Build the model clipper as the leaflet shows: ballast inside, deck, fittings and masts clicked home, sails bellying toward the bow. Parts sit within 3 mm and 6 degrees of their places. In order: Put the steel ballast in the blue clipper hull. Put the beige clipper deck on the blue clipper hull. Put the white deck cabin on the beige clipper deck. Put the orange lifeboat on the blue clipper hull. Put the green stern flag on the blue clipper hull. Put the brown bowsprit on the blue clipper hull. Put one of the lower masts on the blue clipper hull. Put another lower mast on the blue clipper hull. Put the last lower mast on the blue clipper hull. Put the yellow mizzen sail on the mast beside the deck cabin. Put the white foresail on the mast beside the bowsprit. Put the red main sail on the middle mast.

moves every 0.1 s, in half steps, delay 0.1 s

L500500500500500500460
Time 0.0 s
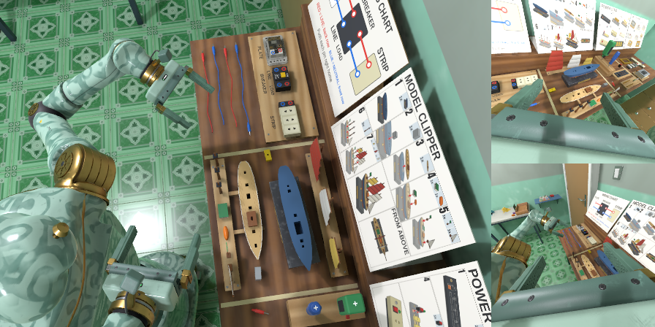C569 R451689290519540590598488485110e465711188 L459741381578542455453494412110e355749381

L509492495504508502460
L522480485511520506460
L531482469517528509472
L536494450517532509500
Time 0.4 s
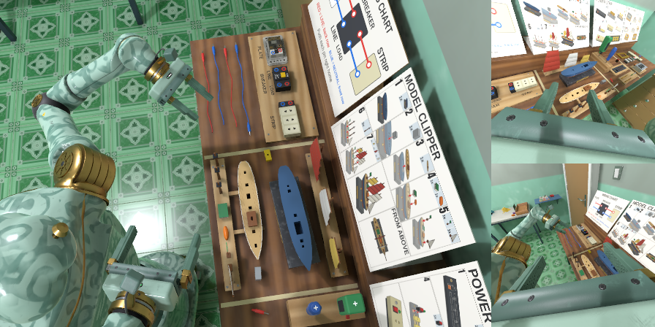C569 R451689290519540590598488485110e465711188 L462739379573547450445497417043e358746386

L537510431517530509500e565484544
L536522415515528508500e565494535
L536530409514526506500
R499498499 L530536409512522508500
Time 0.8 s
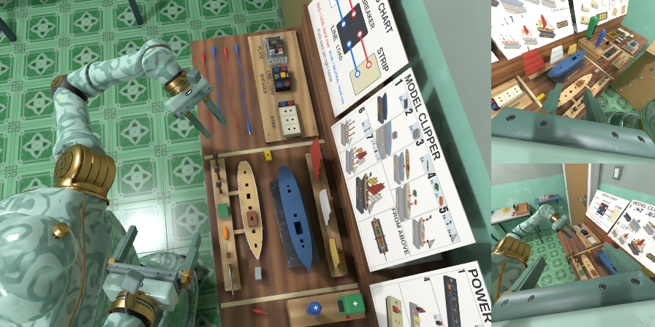C569 R451689290519540590598488484110e465711188 L470742363557558442428503431042e371741396

L526540410511518506500
L526542410508518503500
L526544410508516503500
L523546410507514505500
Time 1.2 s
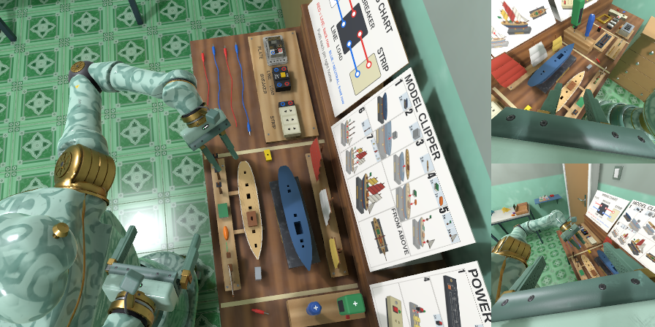C569 R451689290519540590598488484110e465711188 L476751344546566440418505443042e384735402

L523546410507514505500
L523548410506514503500
L523548413506512503500
L522548414506512503500
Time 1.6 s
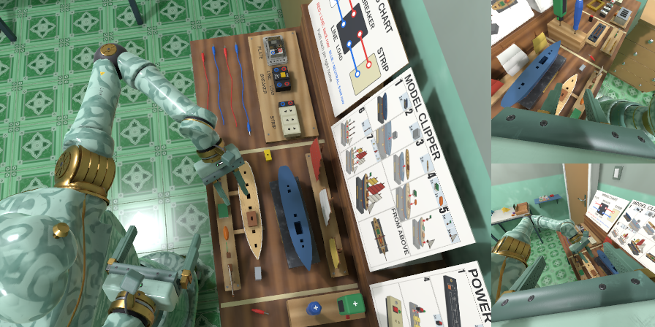C569 R451689290519540590598488484110e465711188 L482762324537571440412505452042e404724406

Re500502500 L522548414507514505500e644404464
L520552413507516505500e649416441
L519554412508516506500e646434419
L519554414510518505500e638444396
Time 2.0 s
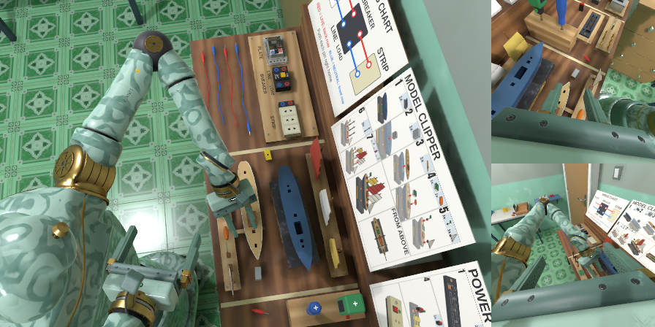C569 R451689290519540590598488485110e465711188 L487773306528576441407505462042e435703398

L519556417511522506500e622458387
L519558423512526508500e603484388
L514554438515528508500e577504404
L507546458515528508500
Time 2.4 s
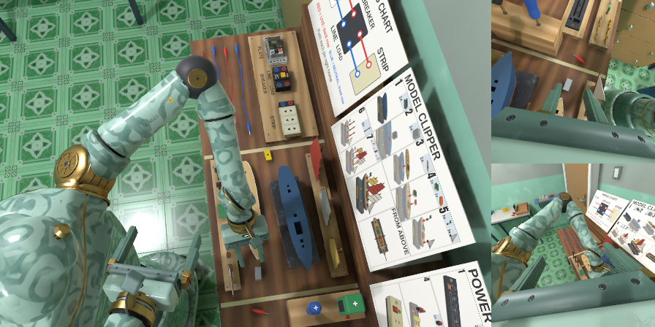C569 R451689290519540590598489484110e465711188 L491785289513583445402503480042e461695375

L502530479511522506500
L500510492
hold
hold
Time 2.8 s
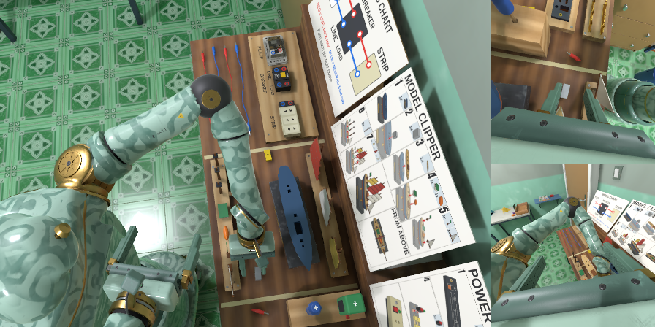C569 R451689290519540590598489485110e465711189 L491791284504587450400500492042e469698365

L500500500500500500500
hold
L500498500
R500506500e497496491
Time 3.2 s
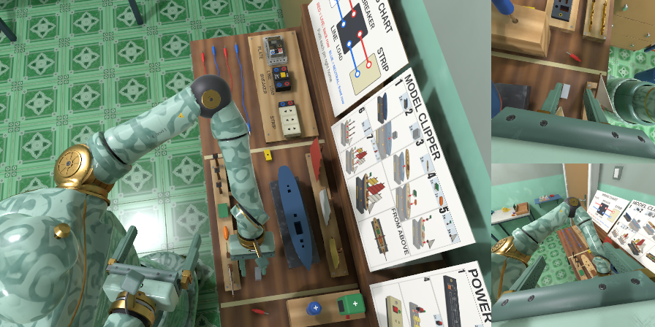C569 R451689290519540590598489485110e465711188 L491791284504587450400500492042e469699365

R500514500e499498484 L499496499e499498501
R500522500e503506486 Le498502504
R501528499e506514489 L500498500e500508508
R500532500e507518490 Le497512511
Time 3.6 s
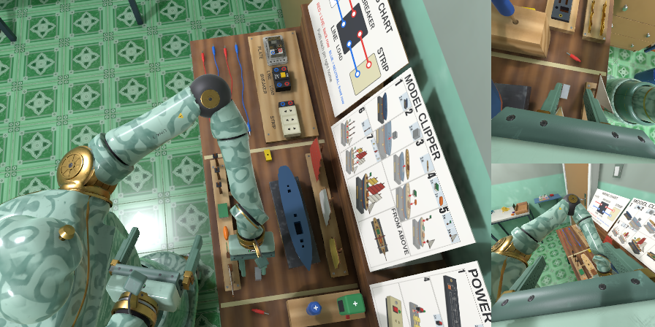C569 R451693290519540590598489485110e465711186 L491790284504587450400500492042e469699365

R500534500e509522492 Le497514511
R497534500e510522493 Le497516511
R497532500e510520496 L500500500e498516510
R497526500e509516497 Le500514508
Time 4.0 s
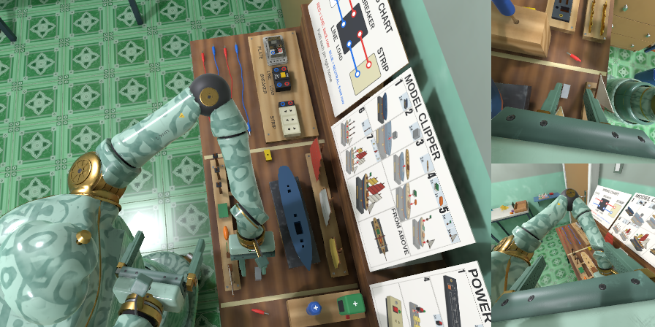C569 R451701290519540590598489484110e467716184 L491790284504587450400500492042e468702367

R497520500e507510496 L499500499e500512506
R496512501e503504494 Le497508503
Re499494496
hold
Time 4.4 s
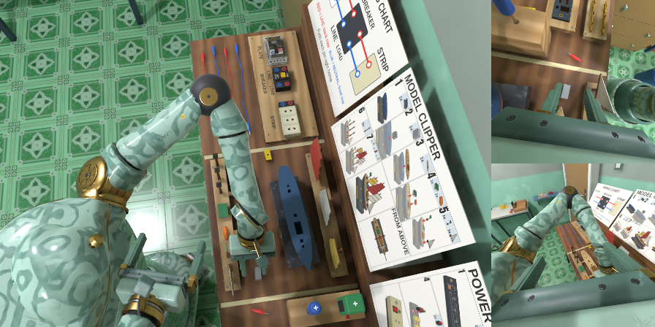C569 R451704290519540590598489485110e468718184 L491790284504587450400500492042e468704369

R497500500
hold
hold
L507522502500502500500
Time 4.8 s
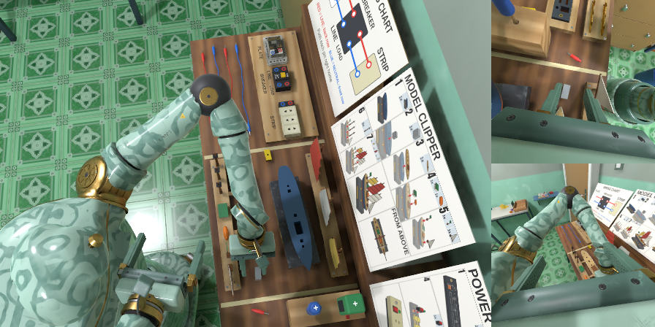C569 R451704290519540590598489485110e468717183 L491791284504587450400500492042e468704369

L514544501500504500500
L514548501500504500500
L511538500
L504530502
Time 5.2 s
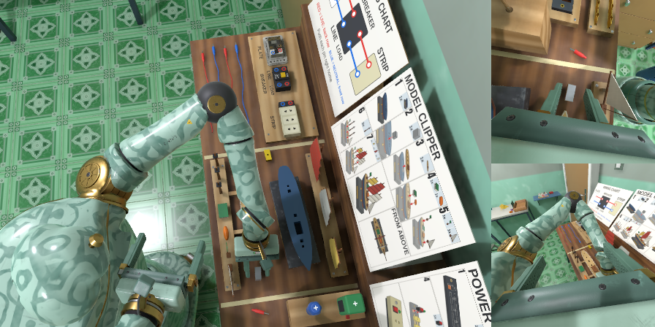C569 R451704290519540590598489484110e468717183 L494799284502587450400500495042e471709367

L500526500
L500514500
L500504500
hold
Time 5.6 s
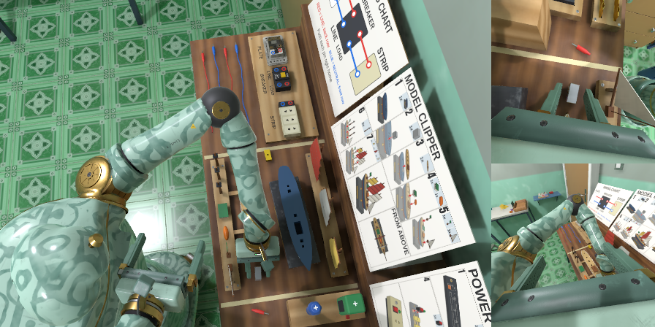C569 R451704290519540590598489485110e468717183 L494803284502587450400500495042e473712366

hold
hold
L500498500500500500460
L500498500500500500460
L499500501500500500467
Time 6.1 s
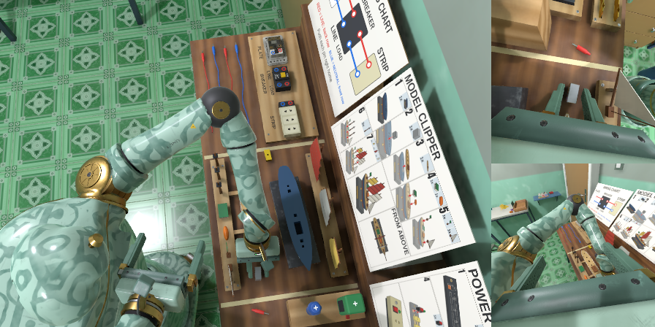C569 R451704290519540590598489485110e468717183 L494803284502587450400500495019e473712366

hold
L500496500
L500472500
L503442500
L513422502
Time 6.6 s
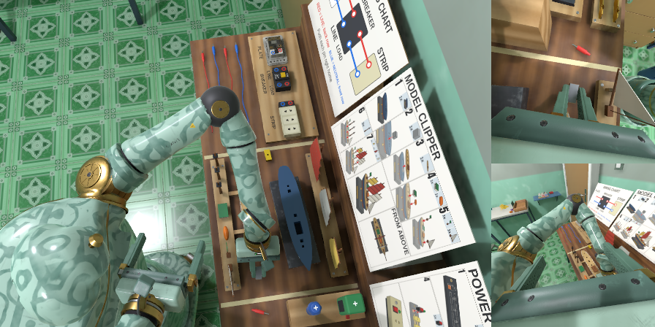C569 R451704290519540590598489485110e468717183 L495801284502587450400500495017e472711366

L525414507500496500500
L540422520500492500500
L552438536500488500500
L556456557500488500500
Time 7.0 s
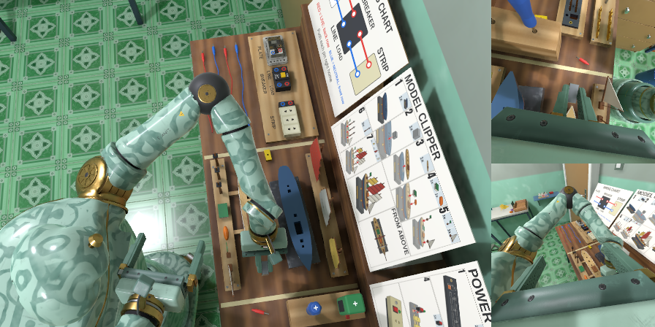C569 R451704290519540590598489485110e468717183 L500784286504587450400500492017e467704371

L554468573500490500500
L549480577500492500500e473516539
L545484575501492499500e476516533
L537488567501494499500
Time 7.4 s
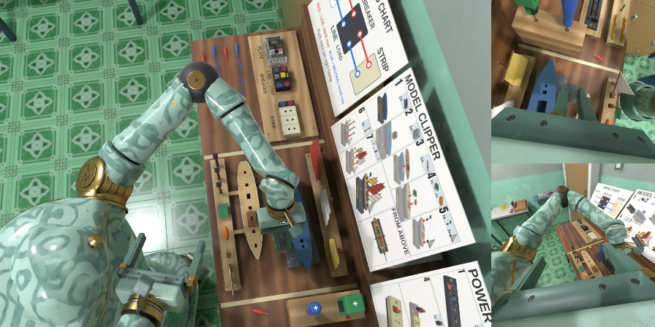C569 R451704290519540590598489485110e468717183 L511777301508586450401499484017e461705378

L526492549
L515496527500498500500
hold
hold
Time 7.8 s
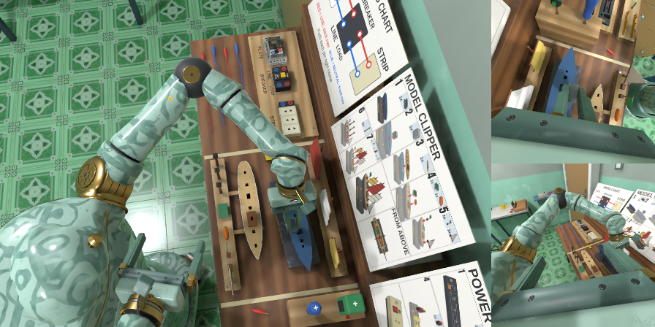C569 R451704290519540590598489485110e468717183 L518775311509586451402500481017e458707382

hold
hold
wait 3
L508508500500500497500
L520516504500502497500
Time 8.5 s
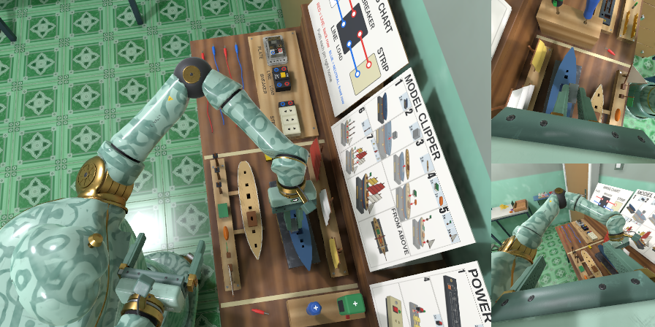C569 R451704290519540590598489485110e468717183 L518775311510587451402500481017e458707382

L520520504
L514518503500502497500
L507512502
L501506501
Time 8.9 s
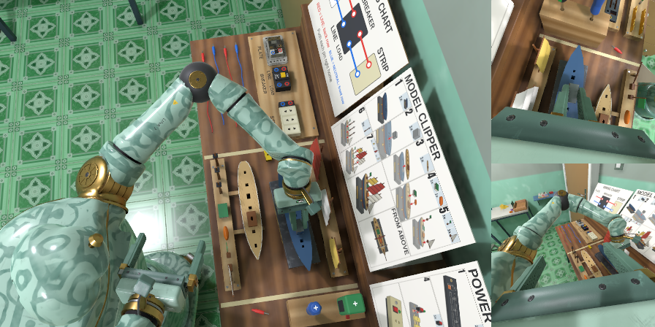C569 R451704290519540590598489485110e468717183 L522780312510586451402502482017e461710381

L500504500
L499504501
L499504501
L497504500
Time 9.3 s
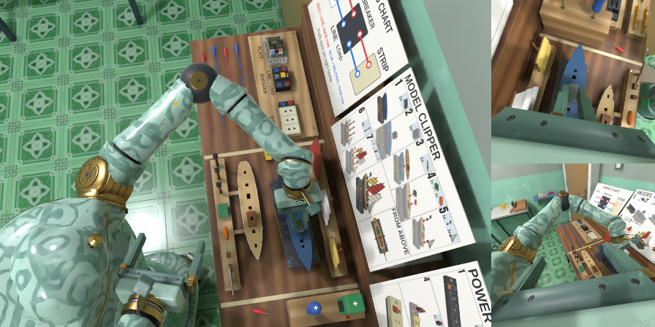C569 R451704290519540590598489485110e468717183 L522781312511586451402502482017e461710380

hold
hold
L500498500
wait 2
L497504500
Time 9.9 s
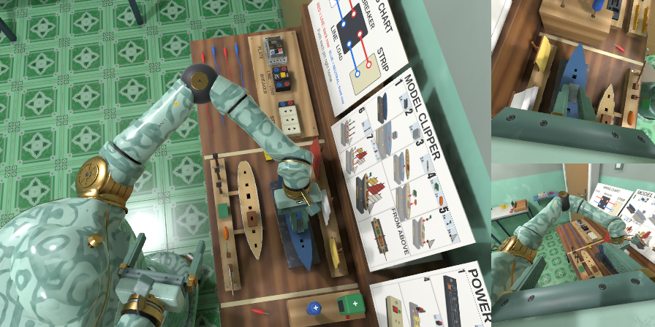C569 R451704290519540590598489485110e468717183 L522782312510586451402502482017e461711380

L497512500
L500516500
L500514500
L497510500
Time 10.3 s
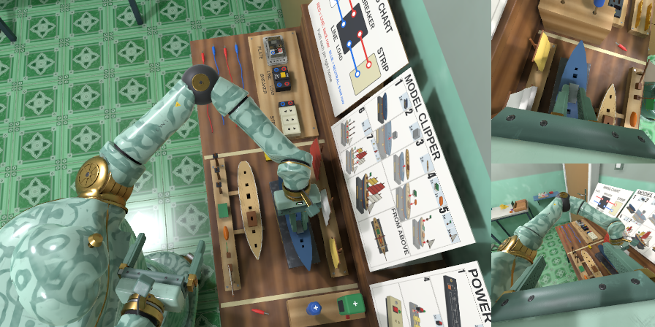C569 R451704290519540590598489485110e468717183 L522784312510586451402502482017e462712380

L497506500
hold
hold
L499500499500500500540
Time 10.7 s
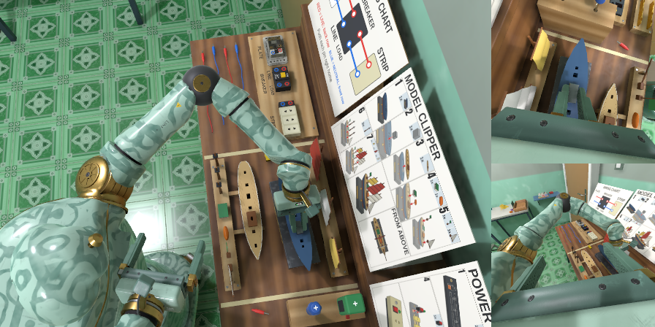C569 R451704290519540590598489485110e468717183 L522786312511586451402502482017e462712380

L499498499500500500540
L497498500500500500540
L499492501500500500527
L494474514
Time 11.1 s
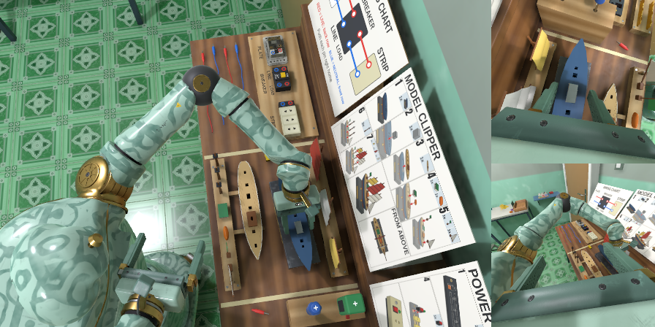C569 R451704290519540590598489485110e468717183 L522786312511586451402502482071e462712380

L485456525500502500500
L466458540
L450468549
L440474553501502501500
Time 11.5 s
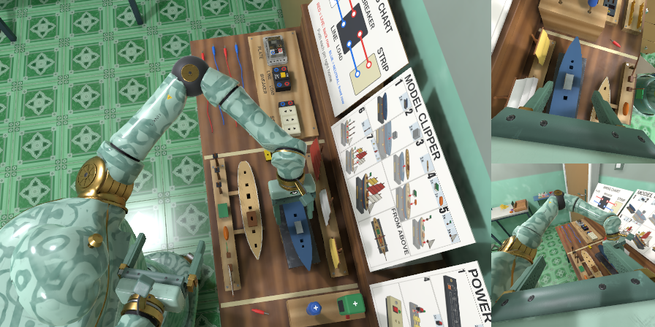C569 R451704290519540590598489485110e468717183 L517778319511586451402502483074e456710385

L438476554e430516551
L437480553499504501500
L437480553
L438480554501502501500
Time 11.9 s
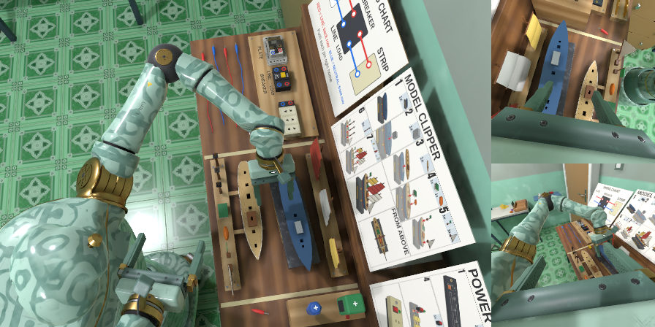C569 R451704290519540590598489485110e468717183 L504773331510586450401502484074e441713396

L438480554
L437482553501504501500
L436488549
L446510531
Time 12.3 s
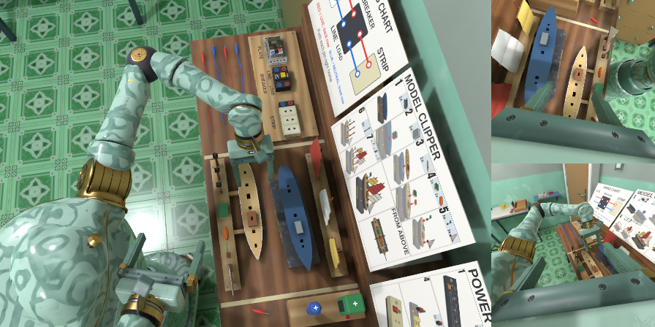C569 R451704290519540590598489485110e468717183 L491769343509586450401502486074e424724404

L463534510
L485548487
L503552470501502501500
L511552462
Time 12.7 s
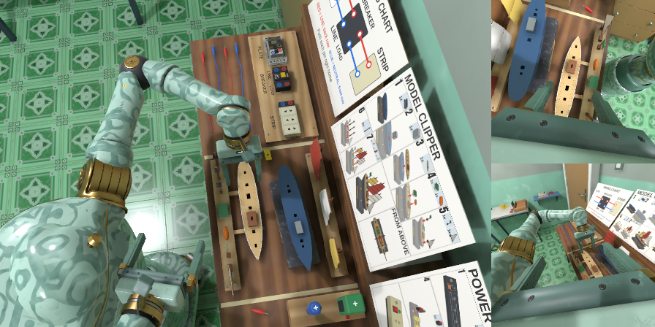C569 R451704290519540590598489485110e468717183 L485777343508587451401502486074e416735405

L513552461
L513546467
L511538471
L506520483
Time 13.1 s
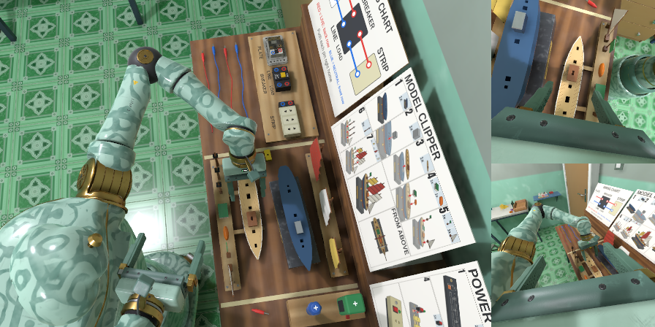C569 R451704290519540590598489484110e468717183 L488788335507587451401501487074e425725404

L502506493
hold
hold
hold
L500498500
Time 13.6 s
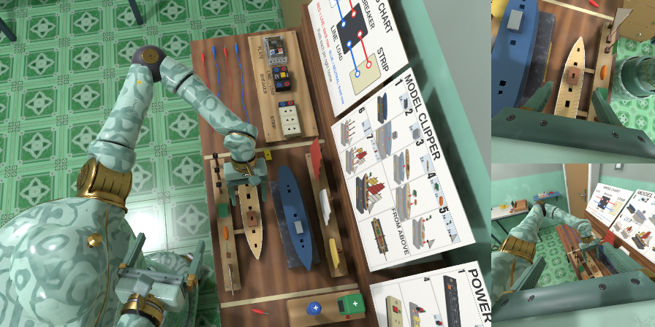C569 R451704290519540590598489485110e468717183 L489790334508587451401502487074e428722403

L501498501
L501498501
hold
L500498500
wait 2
L499498501
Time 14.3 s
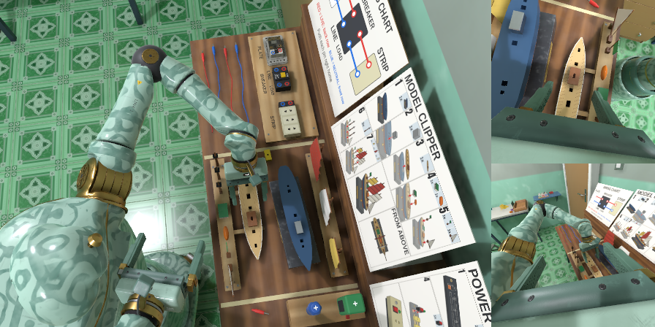C569 R451704290519540590598489485110e468717183 L489789334508587451401502487074e428722403

L498498504500498500500
L498498513
L498496518503496500500
L496496523503494500500
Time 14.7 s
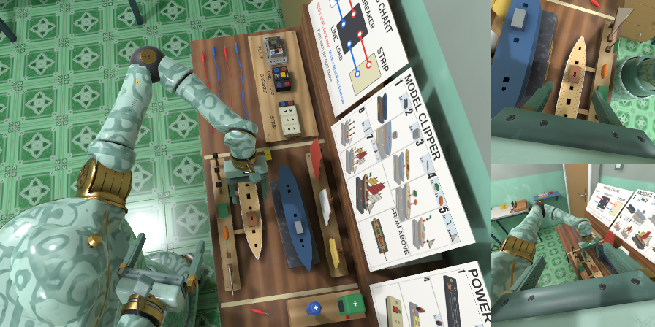C569 R451704290519540590598489485110e468717183 L489789336509587451401502486074e427723403

L495498524503494500500
L496498523
L497498517500496500500
L497500508e483526502
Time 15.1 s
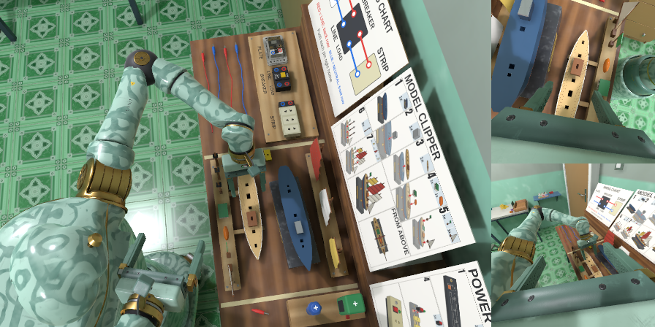C569 R451704290519540590598489485110e468717183 L488789341510587453402502482074e422729405

L496500498e494512500
L499500490499502501500e513476499
L502500482497504500500e514462498
L502500479497504500500e505592490
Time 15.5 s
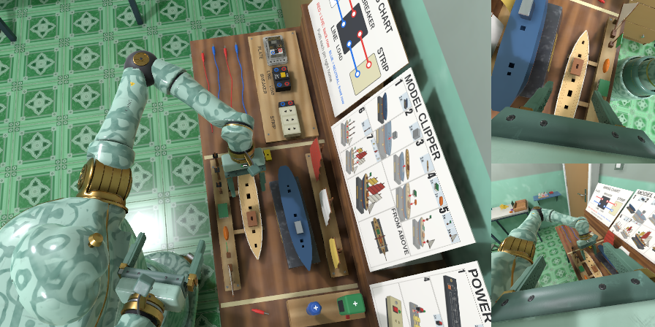C569 R451704290519540590598489485110e468717183 L488789340510587452402501482074e421730405

L505498476500506500500e503642486
L510486461499510499500
L508486449499514499500
L504496458
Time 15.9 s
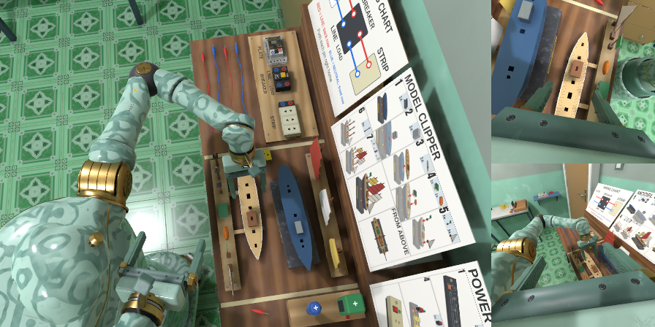C569 R451704291519540590598488485110e468717184 L488789338509587451401501484074e420742404

R503500497 L505498485500504500500
hold
hold
hold
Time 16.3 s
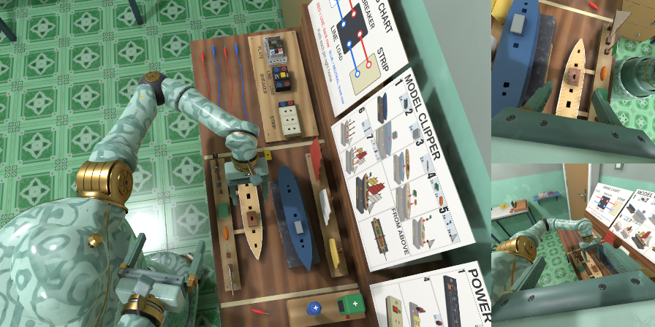C569 R451704290519540590598489485110e468717183 L489789334508587451401501487074e425749401

hold
R499498501
R497490500e496492498 L499500501e499494499
R496480498e492480494 Le497492497
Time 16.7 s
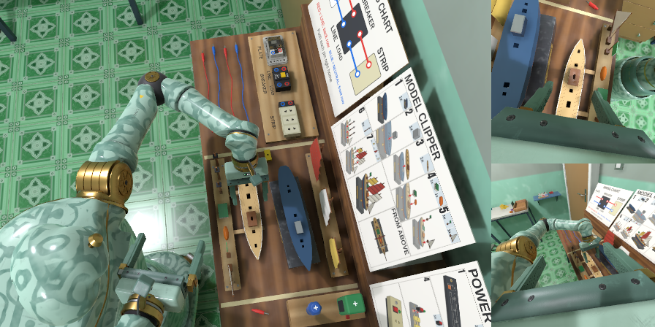C569 R451704290519540590598489485110e468717183 L489789334508587451401501487074e425749401

R496474498e488472492 L499500499e496492496
R497470500e486468494 Le495490494
R499464501e485464492 Le493486493
R497464500e485464492 Le492486491
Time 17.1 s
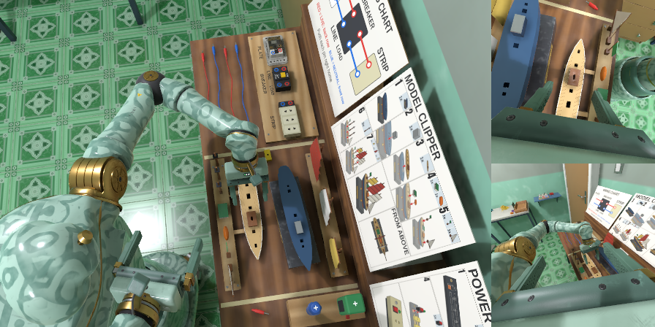C569 R450698290519540590598489485110e465711182 L489789334508587450401501487074e424747401

R499464499e485466492 L497500500e492486491
R501468499e486470494 Le493486493
R503474500e490476495 L500498500e495488494
R503482500e493484495 Le497490497
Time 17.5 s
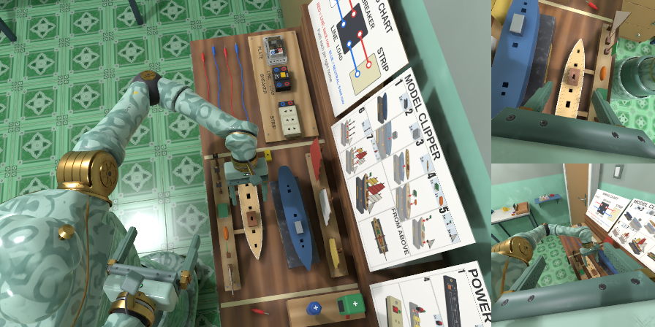C569 R450691290519540590598489485110e462704181 L489789334507587450401501487074e423743399

Re496490496
hold
hold
hold
L499498499
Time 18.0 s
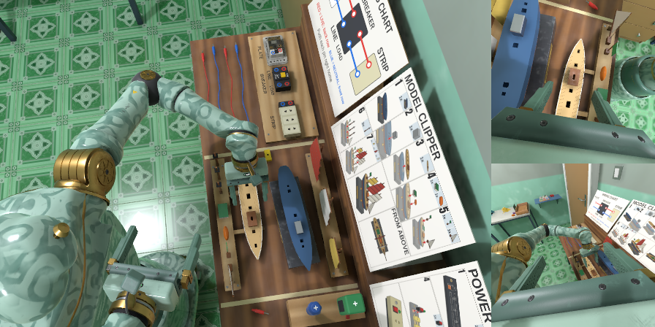C569 R451689290519540590598489485110e461702180 L489789334508587451401501487074e422742398

L499498496 B500501501
L499498493 B500502501
L497498491 B501503501
L498500489 B501504502
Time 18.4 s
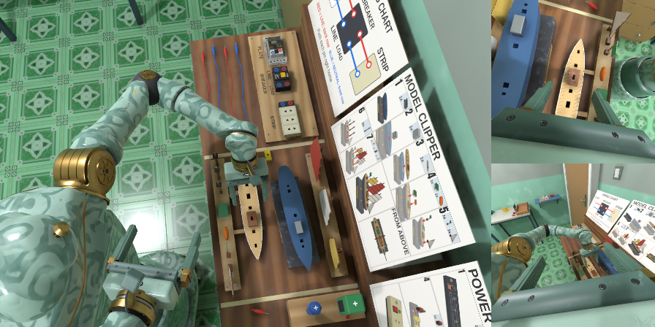C569 R451689291519540590598489485110e461701181 L489788334508587451401501487074e422743398

L499500484500502500500 B501505503
L498498483 B501506504
L499498482 B501507504
L498498477500502500500 B502508504
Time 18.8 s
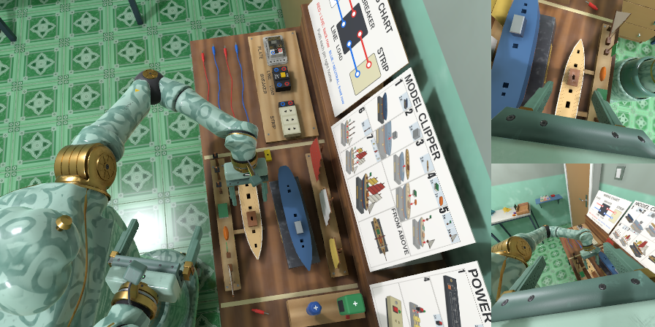C569 R451689294518540590598489486110e463701184 L489788334508587451401501487074e423744400

L498500474 B502509505
L500500473500502500500 B502510506
L497498470500502500500 B502511506
L497498467500504500500 B502512506
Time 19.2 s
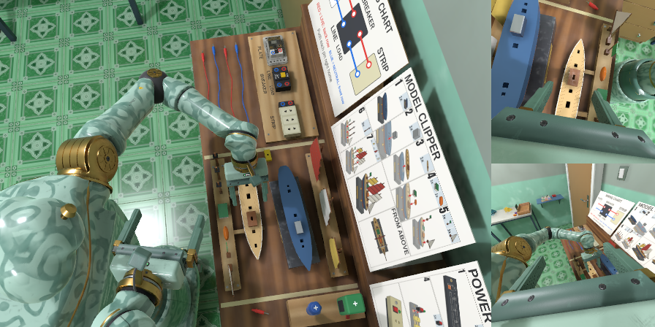C569 R452689299516540590599489487110e465701189 L489789334508587451401501487074e425747402

L498498466 B502512506
L499498463499502499500 B503513507
L497498462499504499500 B503513508
L499498460 B503514508
